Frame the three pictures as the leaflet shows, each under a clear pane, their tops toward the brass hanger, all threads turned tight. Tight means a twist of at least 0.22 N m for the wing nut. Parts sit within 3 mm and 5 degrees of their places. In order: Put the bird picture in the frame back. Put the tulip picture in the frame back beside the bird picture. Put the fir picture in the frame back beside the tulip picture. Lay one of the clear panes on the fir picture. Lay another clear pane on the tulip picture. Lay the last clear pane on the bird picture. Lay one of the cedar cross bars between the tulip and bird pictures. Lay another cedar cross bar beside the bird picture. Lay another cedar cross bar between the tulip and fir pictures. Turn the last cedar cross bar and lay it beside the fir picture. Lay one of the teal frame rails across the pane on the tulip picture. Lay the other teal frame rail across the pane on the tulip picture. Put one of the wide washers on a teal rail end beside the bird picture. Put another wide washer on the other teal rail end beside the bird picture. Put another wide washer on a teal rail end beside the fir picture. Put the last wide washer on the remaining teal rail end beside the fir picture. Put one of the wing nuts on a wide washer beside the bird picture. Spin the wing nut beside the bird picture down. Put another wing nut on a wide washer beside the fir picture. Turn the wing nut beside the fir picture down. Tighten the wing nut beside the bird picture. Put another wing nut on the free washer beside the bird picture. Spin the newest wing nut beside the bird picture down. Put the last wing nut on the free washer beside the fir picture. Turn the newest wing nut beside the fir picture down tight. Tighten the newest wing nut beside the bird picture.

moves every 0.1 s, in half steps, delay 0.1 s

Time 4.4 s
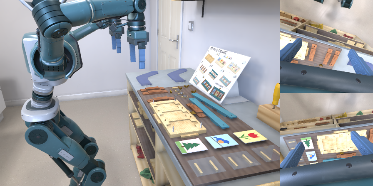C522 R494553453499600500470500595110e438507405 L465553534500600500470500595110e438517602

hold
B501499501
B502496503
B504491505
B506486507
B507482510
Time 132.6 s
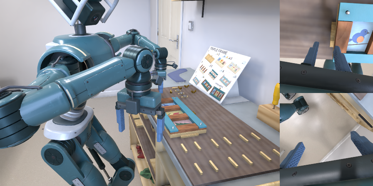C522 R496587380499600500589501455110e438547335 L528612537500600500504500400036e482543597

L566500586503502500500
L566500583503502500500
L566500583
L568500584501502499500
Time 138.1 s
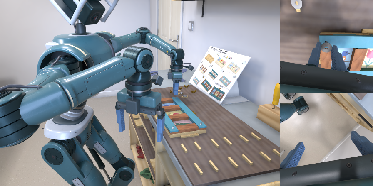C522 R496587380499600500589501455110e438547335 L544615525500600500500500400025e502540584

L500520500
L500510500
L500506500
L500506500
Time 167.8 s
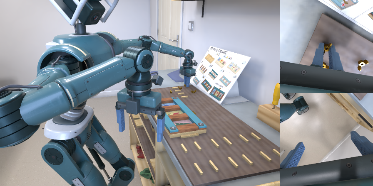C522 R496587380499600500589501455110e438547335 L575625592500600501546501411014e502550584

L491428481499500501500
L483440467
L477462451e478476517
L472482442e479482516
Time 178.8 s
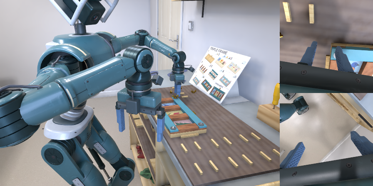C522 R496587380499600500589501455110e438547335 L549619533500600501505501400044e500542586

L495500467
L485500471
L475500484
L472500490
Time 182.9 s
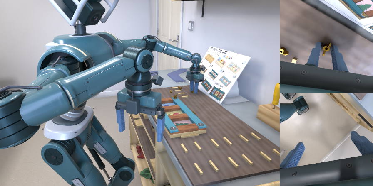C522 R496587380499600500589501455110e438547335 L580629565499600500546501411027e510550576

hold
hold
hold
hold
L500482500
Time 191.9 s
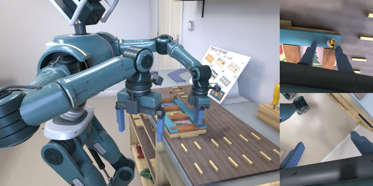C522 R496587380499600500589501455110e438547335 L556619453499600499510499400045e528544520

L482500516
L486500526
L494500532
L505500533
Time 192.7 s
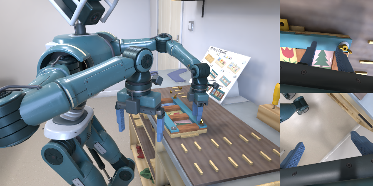C522 R496587380499600500589501455110e438547335 L560619461498600499509499400044e528544526

L531500486
L516500473
L506500465
L496500466
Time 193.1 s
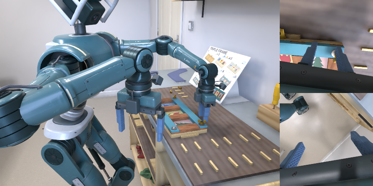C522 R496586380499600500589501455110e438547335 L565619457498600500510500400044e528545520

L483502472
L464500481
L449500492
L452502503
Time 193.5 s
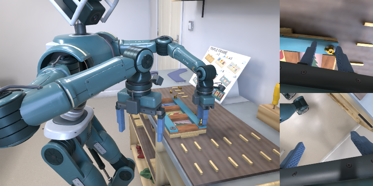C522 R496587380499600500589501455110e438547335 L558619453499600499510499400045e528544519

L468502515e500482524
L486500526e501486526
L497500532
L505502533
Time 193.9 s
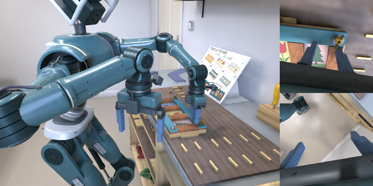C522 R496587380499600500589501455110e438547335 L554619457499600499509499400045e528542525

L517502528
L537500518
L551500508
L544500495
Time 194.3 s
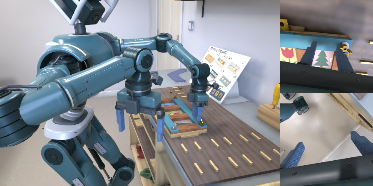C522 R496587380499600500589501455110e438547335 L560619461498600499509499400044e528543526

L532498485
L516498473
L505498466
L496500466
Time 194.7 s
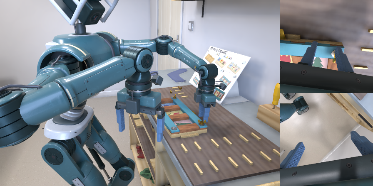C522 R496587380499600500589501455110e438547335 L565619457498600500510500400044e528545520

L483500472
L463502482
L448502490
L453502504
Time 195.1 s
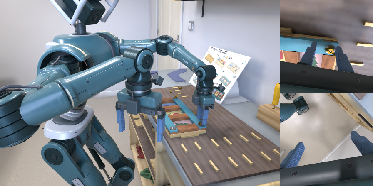C522 R496587380499600500589501455110e438547335 L558619453499600499510500400045e528544519

L471500515
L486500526
L494500532
L504502531
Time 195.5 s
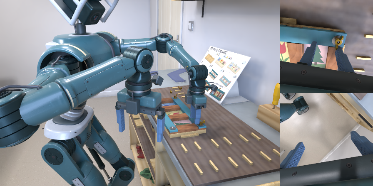C522 R496587380499600500589501455110e438547335 L554619457499600499509499400045e528542525

L517502528
L536500519
L551500508
L544500495
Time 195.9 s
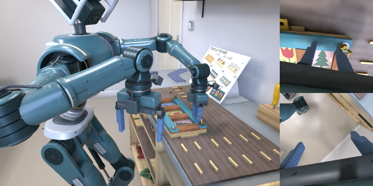C522 R496587380499600500589501455110e438547335 L560619461498600499509499400044e528544526

L531498486
L516500473
L506500465
L496500466
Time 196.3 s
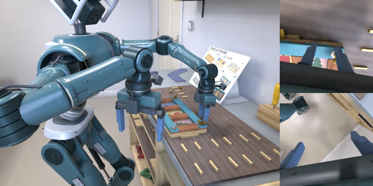C522 R496587380499600500589501455110e438547335 L565619457498600500510500400044e528545520

L486500472
L477500483
L472500490
L481502488
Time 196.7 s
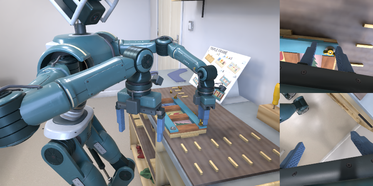C522 R496587380499600500589501455110e438547335 L561619453499600500510500400044e528545518

L491502481
L498502486
hold
hold
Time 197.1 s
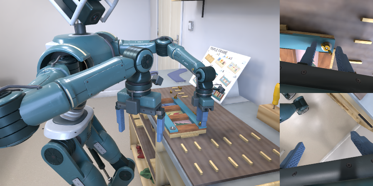C522 R496587380499600500589501455110e438547335 L560620450499600499510500400045e527545516

hold
hold
L500500500501494499500
L500500500501462499500
L500498497500430500500
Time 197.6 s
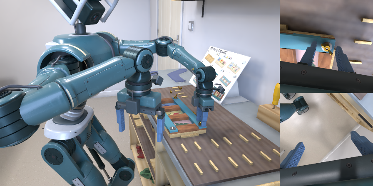C522 R496587380499600500589501455110e438547335 L560620450499600500515500401045e527545516

L501498499499414499500
L500500500499418499484
L499502501500448500500
L500502500
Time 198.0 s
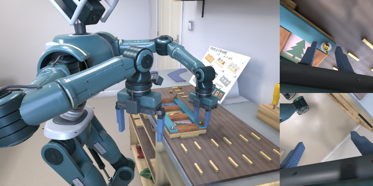C522 R496587380499600500589501455110e438547335 L560619450500600499567500426035e527544516

L500502500
hold
L500500500500500500483
hold
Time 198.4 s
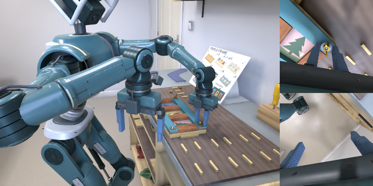C522 R496587380499600500589501455110e438547335 L560620450500600500570500428024e527544515

hold
L500500500500500500496
L500500500500508500500
L500500500500544500496e499494501
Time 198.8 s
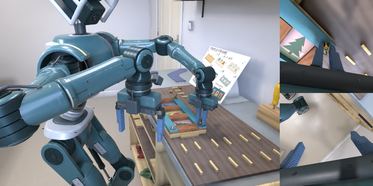C522 R496587380499600500589501455110e438547335 L560620450500600500569500428014e527544515

L500500500500580500500
L500500500500596500500
L499500501500600500500
L499500501500600500500
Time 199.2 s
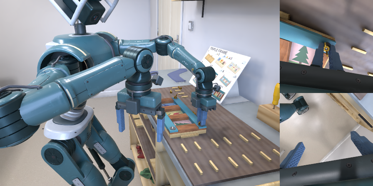C522 R496587380499600500589501455110e438547335 L560620450500600499517499401014e527545516

L499502501501600501500
L499502501501600501500
L499502501500602500500
L500502503500602500500
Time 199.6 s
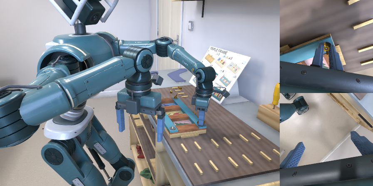C522 R496587380499600500589501455110e438547335 L560620450499600499445499417014e527546516

L500502503501594499500
L500502503501558499500
L500502503500522500504
hold
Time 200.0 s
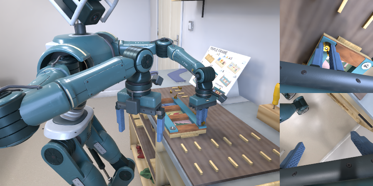C522 R496587380499600500589501455110e438547335 L560620450500600499410499456015e528547516

hold
hold
hold
L501502501503522500500
L500502503503538500500
